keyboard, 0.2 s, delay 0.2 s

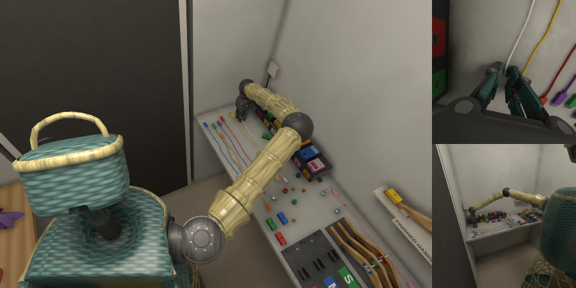R 222 1161 1040, 0 100 0, -88 0 -47, 16. Base. Camera 1180, 5 81 58, 100 -6 0

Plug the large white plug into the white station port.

> d1 r29 s2 e1 x16
